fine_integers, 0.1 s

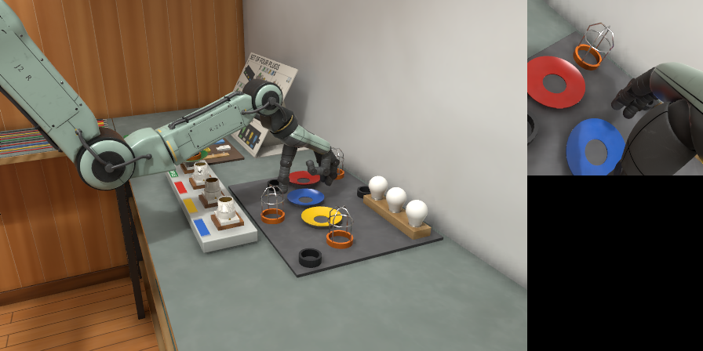R 684 219 58, -1 0 -100, 96 28 -1, 102, tips 19 -4 149, 31 117 150, 8 116 150, -13 48 80. Base. Camera 419 -762 512, 15 91 -39, 98 -17 -3
68429,21911,5777,-18797,-25065,50,10183,1904,-430,14873,3073,11705,15050,828,11621,15013,-1335,4833,7972,0,0,0

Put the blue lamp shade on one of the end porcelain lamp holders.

68562,21857,4500,-18871,-25157,-46,10164,1913,-394,14873,3068,11621,15049,823,11612,15012,-1326,4808,7961,1,-1,-2
